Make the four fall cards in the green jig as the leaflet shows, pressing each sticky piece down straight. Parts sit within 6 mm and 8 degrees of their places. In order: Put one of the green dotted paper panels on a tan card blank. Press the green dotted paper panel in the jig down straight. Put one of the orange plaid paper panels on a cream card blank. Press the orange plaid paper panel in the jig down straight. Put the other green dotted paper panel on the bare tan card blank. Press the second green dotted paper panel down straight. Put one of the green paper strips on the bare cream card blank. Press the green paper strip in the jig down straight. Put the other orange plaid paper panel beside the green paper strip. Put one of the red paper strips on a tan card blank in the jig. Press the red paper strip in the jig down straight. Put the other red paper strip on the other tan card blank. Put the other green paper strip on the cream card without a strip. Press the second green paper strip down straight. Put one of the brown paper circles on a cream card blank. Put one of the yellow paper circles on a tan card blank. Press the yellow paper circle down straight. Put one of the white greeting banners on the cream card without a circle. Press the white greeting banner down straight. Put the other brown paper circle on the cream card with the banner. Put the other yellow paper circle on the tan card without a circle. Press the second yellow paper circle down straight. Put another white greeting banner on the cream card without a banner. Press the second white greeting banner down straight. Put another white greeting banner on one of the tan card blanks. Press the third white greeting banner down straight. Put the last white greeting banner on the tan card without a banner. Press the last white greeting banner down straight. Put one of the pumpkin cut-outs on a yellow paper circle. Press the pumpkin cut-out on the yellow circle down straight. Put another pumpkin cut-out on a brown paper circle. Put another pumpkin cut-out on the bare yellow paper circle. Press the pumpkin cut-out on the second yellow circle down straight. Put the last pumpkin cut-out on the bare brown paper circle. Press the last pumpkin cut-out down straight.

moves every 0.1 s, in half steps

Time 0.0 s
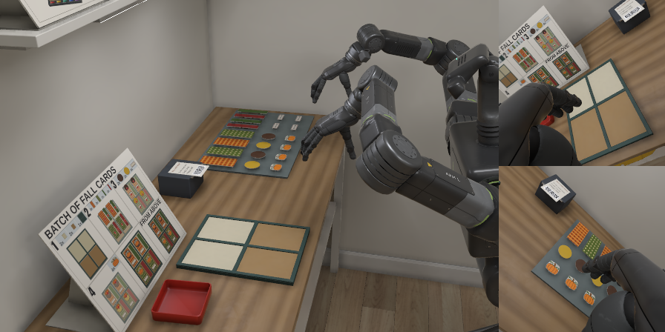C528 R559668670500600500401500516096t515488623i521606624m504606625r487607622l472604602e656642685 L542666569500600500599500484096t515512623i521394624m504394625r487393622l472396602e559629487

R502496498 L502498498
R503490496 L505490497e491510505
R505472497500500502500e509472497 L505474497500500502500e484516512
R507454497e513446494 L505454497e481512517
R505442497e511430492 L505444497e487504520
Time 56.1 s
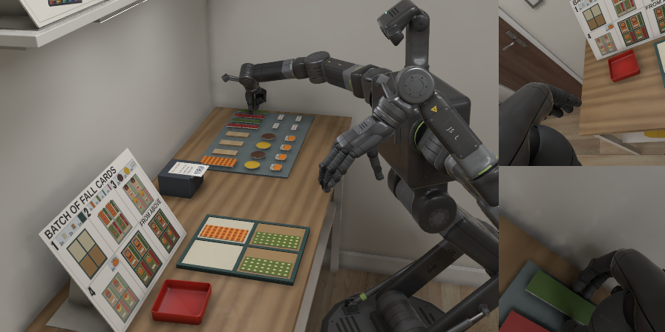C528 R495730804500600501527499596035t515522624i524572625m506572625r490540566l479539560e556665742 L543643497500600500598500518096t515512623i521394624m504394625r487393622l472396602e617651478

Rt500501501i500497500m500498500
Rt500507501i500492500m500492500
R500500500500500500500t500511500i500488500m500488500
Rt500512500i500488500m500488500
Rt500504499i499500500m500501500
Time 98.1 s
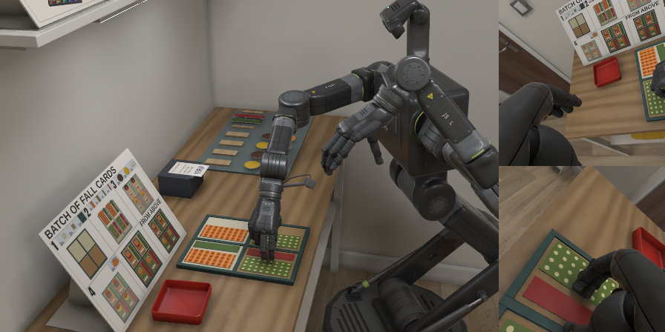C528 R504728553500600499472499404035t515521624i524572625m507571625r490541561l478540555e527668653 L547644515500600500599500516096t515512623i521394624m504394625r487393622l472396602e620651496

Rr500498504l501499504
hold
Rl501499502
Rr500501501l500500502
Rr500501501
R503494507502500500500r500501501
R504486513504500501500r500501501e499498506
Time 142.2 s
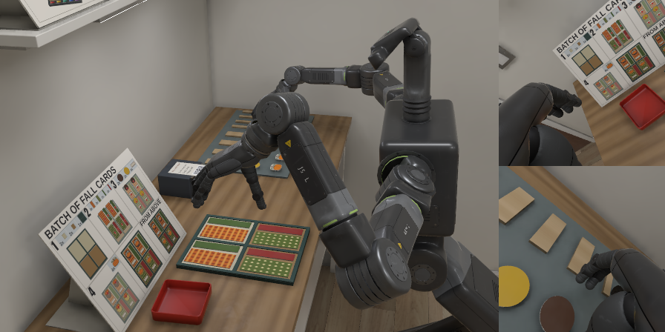C528 R508720740499600500404499527062t515509625i524585625m507586625r490540566l479539559e597660694 L483644479500600500596500473096t515512623i521394624m504394625r487393622l472396602e541651430

R505556495
R503548496
R500534498
R500516498
hold
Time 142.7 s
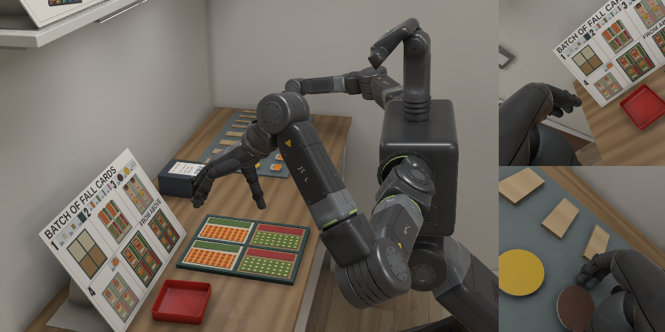C528 R509730740499600500404499527062t515509625i524585625m507586625r490540566l479539559e596664694 L483644480500600500596500473096t515512623i521394624m504394625r487393622l472396602e541651430

hold
Rt501505500i500494500m500494500
Rt501511500i500488500m500489500
Rt501512500i500487500m500488500
Rt501512500i499495500m500490500
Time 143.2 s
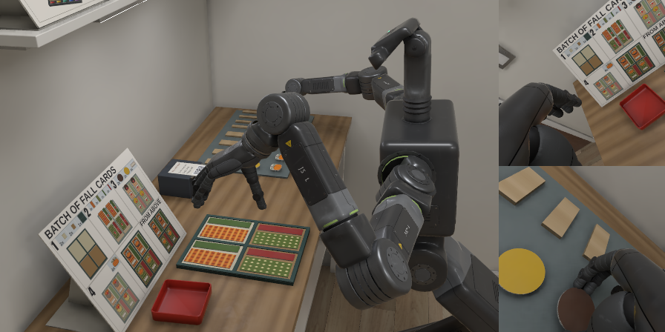C528 R509730739500600500404500527049t515512625i524575625m507576626r490540566l479539559e596664694 L483644479500600500596500473096t515512623i521394624m504394625r487393622l472396602e541651430

Rt500501500i499501501m499500500
Rt501505499i499499500m500499499r500500499l500500499
Rt501510499i500496500m500497499r500500497l500500498
Rt501513499i500494499m500495499l501500497
Rt501512499m500495499r500500497
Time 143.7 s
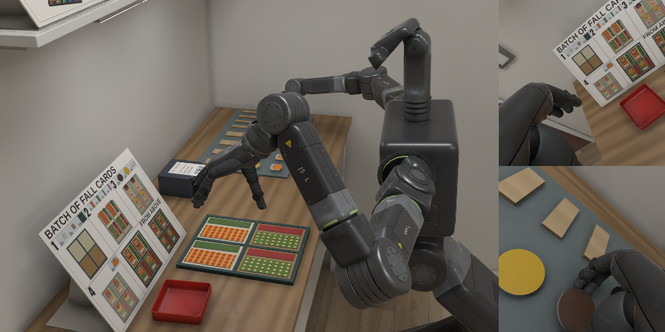C528 R509730740499600500404499527048t515512625i524575626m506576625r490540564l479539557e596664694 L483644479500600500596500473096t515512623i521394624m504394625r487393622l472396602e541651430

Rt501514499i499494499m500493499r500500497l501501497
Ri499494499r500500497
Rr500500497l500500498
Rr500500497l500500498
R500498500
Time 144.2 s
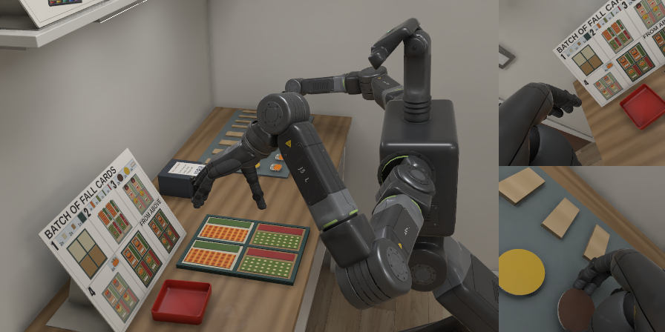C528 R509730740499600500404499527048t515512625i524574625m506576626r490540559l479539554e596664694 L483644479500600500596500473096t515512623i521394624m504394625r487393622l472396602e541651430

R498482498r500501497l500501498
R495464493
R485454480
R474458460m500493498r500501499l500501499
R457468435e496480499
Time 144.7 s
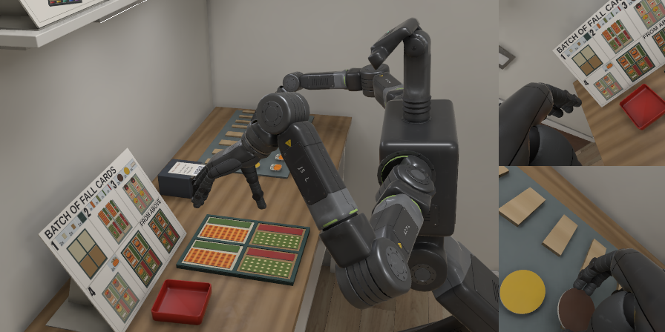C528 R505722734499600500404499527048t515512625i524574625m507576626r490541557l478541552e597661694 L483643480500600500596500473096t515512623i521394624m504394625r487393622l472396602e541651430

R444474417e488480498
R434478403r500501499l500501499e474484498
R433480397e464486497
R435482395e462490494
R439482396e456492493
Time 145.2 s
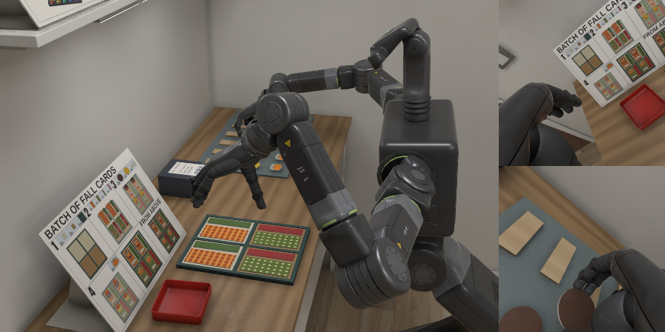C528 R490717710499600501404499527048t515512625i524574625m507576625r490542556l478542551e591657694 L483643479500600500596500473096t515512623i521394624m504394625r487393622l472396602e541651430

R441486392e455492491
R446486391e455488489
R451488385
R457492384
R461496383
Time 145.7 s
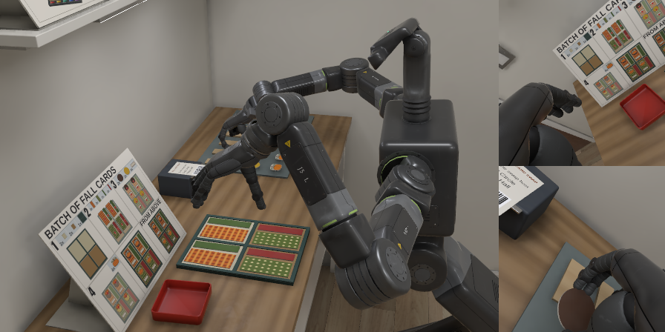C528 R477715682499600501404499527048t515512625i524574625m507576625r490542556l478542551e579656691 L483644479500600500596500473096t515512623i521394624m504394625r487393622l472396602e541651430

R463498383e444494479
R465498381e439492475
R467498382e436492470
R471498382e434496466
R474500381e433498462
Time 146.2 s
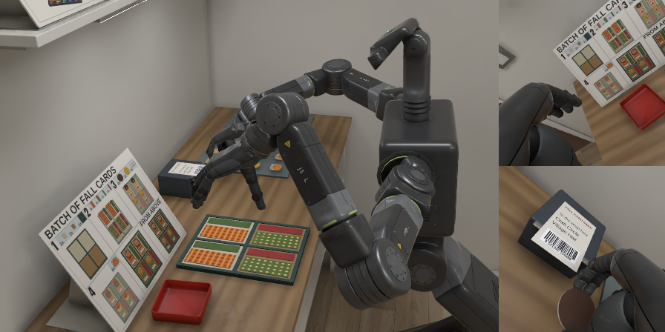C528 R469715653499600501404499527048t515512625i524574625m507576625r490542556l478542551e564654684 L483644479500600500596500473096t515512623i521394624m504394625r487393622l472396602e541650430

R476500381e434498458
R480502380e431498451
R484502380e433500447
R486502381e434502441
R490502377e435502436
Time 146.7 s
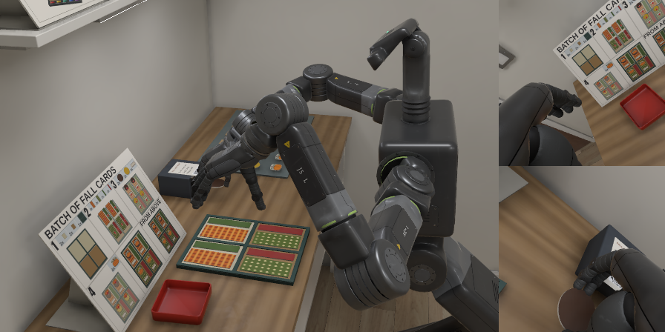C528 R464716623500600500404499527048t515512625i524574625m507576625r490542556l478542551e547654672 L483644479500600500596500473096t515512623i521394624m504394625r487393622l472396602e541651431

R492502377e436504430
R498506378e440504426
R500506381e445506423
R503506383t500513498r499501500e449506420
R504506391e455510422
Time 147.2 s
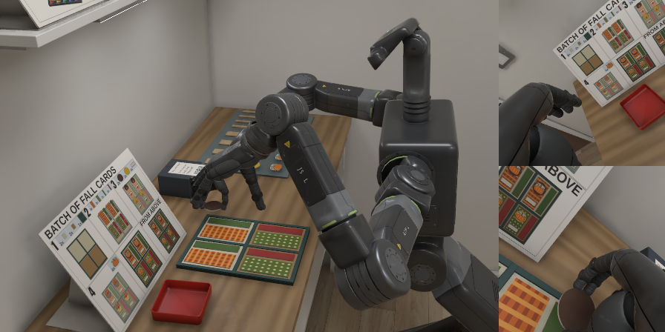C528 R463718593500600501404499527048t515512624i524574625m507576625r490542556l478542551e533655653 L483644479500600500596500473096t515512623i521394624m504394625r487393622l472396602e541650430

R505504412e465506434
R505502440e479504454
R503498470
hold
hold
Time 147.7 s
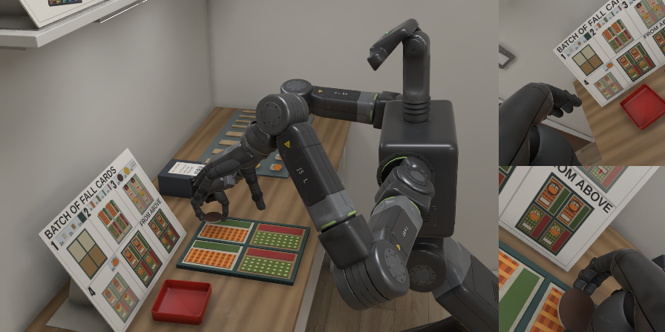C528 R463719582499600501404499527048t515512624i524574625m507576625r490543556l478542551e528656643 L483644479500600500596500473096t515512623i521394624m504394625r487393622l472396602e541651431

hold
hold
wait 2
R505498505
hold
hold
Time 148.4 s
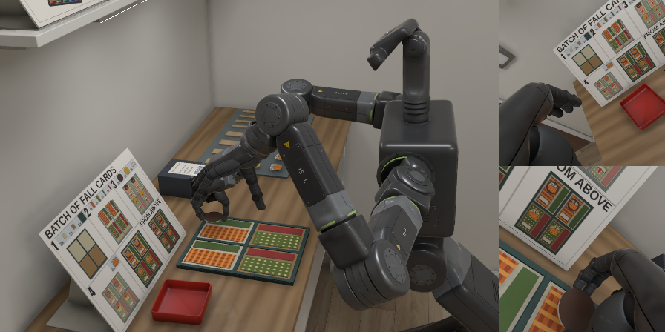C528 R464719582499600500404499527048t515512624i524574625m507576625r490543556l478542551e528656644 L483644479500600500596500473096t515512623i521394624m504394625r487393622l472396602e541651431

hold
R502518498
R501540496
R503550496
R500538498t500510499i499496499m500495498
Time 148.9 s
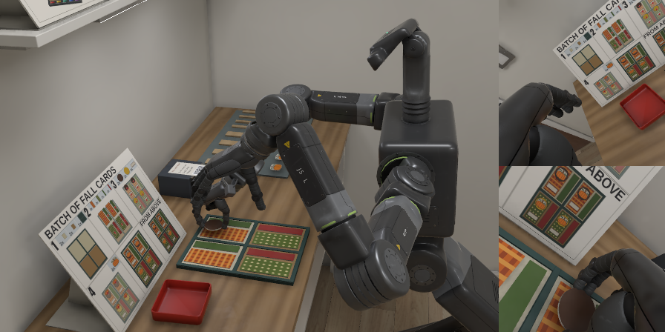C528 R464726582500600500404500527048t515512624i524574625m507576625r490543556l478542551e528660643 L483644479500600500596500473096t515512623i521394624m504394625r487393622l472396602e541651431

R502522498t500503500i500499500m500498500
Rt500499500i500501500m500501500
Rt500499500i500501500m500501500
Rt500498500i500502500m500502500
Rt500498500i500503500m500503500
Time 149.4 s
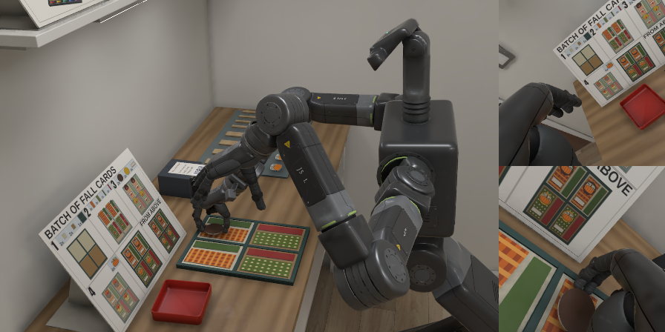C528 R464728582499600500404499526052t514510624i524576625m507578625r490543556l478542551e527662642 L483644479500600500596500473096t515512623i521394624m504394625r487393622l472396602e541651431

Rt500495500i500507500m500507500r500499501l500499501
Rt500497500i500508500m500507500r500498504
Rt501500500r500499504l501498505
Rr500499507l501499504
Rl501499506
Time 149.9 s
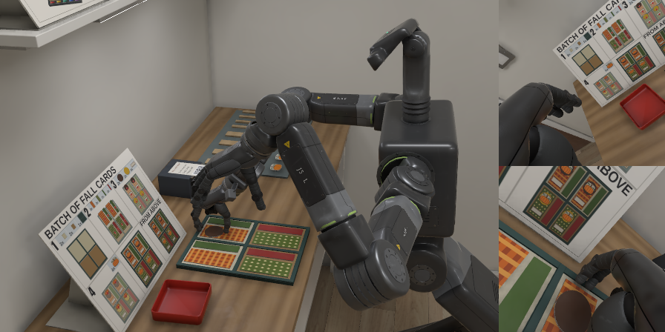C528 R464728582499600500404499526062t515508624i524584625m507585625r490541561l478540554e527662642 L483644479500600500596500473096t515512623i521394624m504394625r487393622l472396602e541651431

Rt500501500r500499505
Rr500500502l501499504
Rr500500502l500500502
Rl500500501
hold
R508492501
R518482499498502498500
